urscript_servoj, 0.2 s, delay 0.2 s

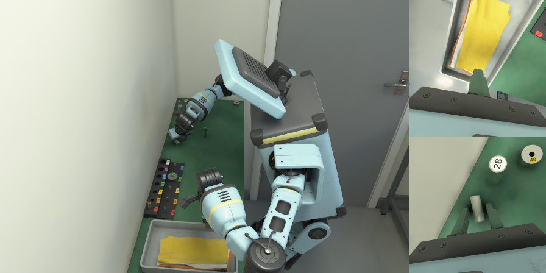R joints 91 49 -90 107 -134 91 -67, 517 -317 19, 31 -38 -87, -78 -62 0, 39. L joints 105 78 -80 142 -87 94 -106, 304 309 152, 0 0 -100, 17 -99 0, 0. Torso joints 455. Base. Camera 244 1122 1148, 7 -79 -60, -100 -9 0
servoj([1.5893, 0.8486, -1.5651, 1.8640, -2.3416, 1.5932, -1.1634]) # right
rq_move(166) # right
servoj([1.8381, 1.3676, -1.3947, 2.4861, -1.5146, 1.6366, -1.8570]) # left
rq_move(255) # left
set_torso([0.455])
set_base([0.000, 0.000, 0.0000])

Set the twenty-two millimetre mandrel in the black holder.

servoj([1.5907, 0.8493, -1.5642, 1.8655, -2.3401, 1.5949, -1.1640]) # right
rq_move(196) # right
